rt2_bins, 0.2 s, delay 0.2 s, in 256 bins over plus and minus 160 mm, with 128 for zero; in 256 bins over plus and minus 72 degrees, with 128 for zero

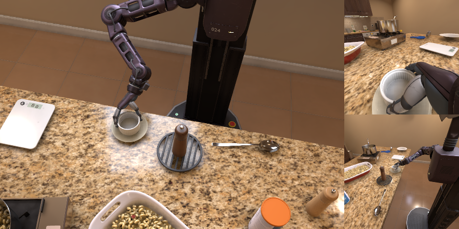R 497 -303 53, 57 37 -74, 51 -86 -3, 81, tips 12 -4 104, 18 93 101, 3 90 105, -11 88 103, -24 89 85. Camera 1196 -33 1168, -57 -8 -82, -19 98 4

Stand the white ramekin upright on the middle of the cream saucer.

0 128 128 125 128 128 128 43 128 128 128 128 128 128 128 128 128 128 128 128 128 128 128
